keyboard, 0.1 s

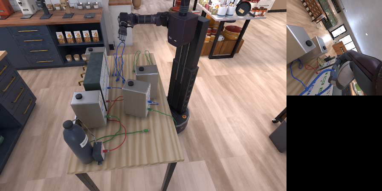R -158 561 1106, -24 91 -34, 21 -29 -93, 0, tips 14 27 91, 16 41 92, 6 38 53, -8 36 47, -18 35 43. Base. Camera 1830, 0 71 70, 100 0 0

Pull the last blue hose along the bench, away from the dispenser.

> a1 f1 w6 x1
